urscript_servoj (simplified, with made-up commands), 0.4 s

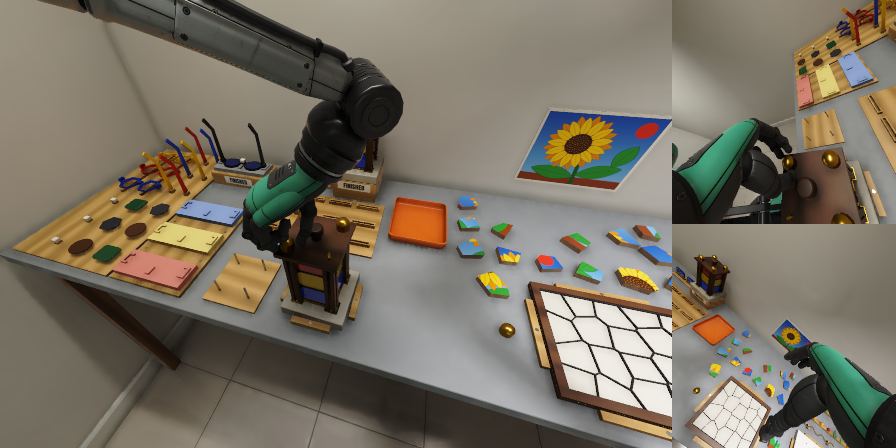R joints 129 80 -68 109 -87 104 -151, 408 -364 418, 1 0 -100, 100 -1 1, 96, tips 15 -12 123, 21 106 124, 4 106 125, -13 107 122, -28 104 102. L joints 144 18 -128 106 121 -100 169, 418 132 182, 0 0 -100, 24 -97 0, 24, tips 15 -27 124, 24 -67 126, 6 -66 125, -10 -41 66, -22 -39 59. Torso joints 208. Base. Head 9 33. Camera 161 13 461, 72 13 -68, 15 -99 -3
right: servoj([2.2516, 1.4029, -1.1809, 1.9003, -1.5149, 1.8188, -2.6348])
right: rq_move(0)
right: set_thumb([0.015, -0.012, 0.123])
right: set_index([0.021, 0.106, 0.124])
right: set_middle([0.004, 0.106, 0.125])
right: set_ring([-0.013, 0.107, 0.122])
right: set_little([-0.028, 0.104, 0.102])
left: servoj([2.5067, 0.3122, -2.2352, 1.8518, 2.1173, -1.7379, 2.9511])
left: rq_move(191)
left: set_thumb([0.015, -0.027, 0.124])
left: set_index([0.024, -0.067, 0.126])
left: set_middle([0.006, -0.066, 0.125])
left: set_ring([-0.010, -0.041, 0.066])
left: set_little([-0.022, -0.039, 0.059])
set_torso([0.208])
set_base([0.000, 0.000, 0.0000])
set_head([0.1509, 0.5807])

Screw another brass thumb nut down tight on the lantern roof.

left: servoj([2.5028, 0.3123, -2.2352, 1.8584, 2.1044, -1.7312, 2.9423])
left: rq_move(253)
left: set_thumb([0.015, -0.037, 0.123])
left: set_index([0.023, -0.058, 0.125])
left: set_middle([0.006, -0.059, 0.125])
left: set_little([-0.022, -0.039, 0.058])
set_base([0.000, 0.000, -0.0002])
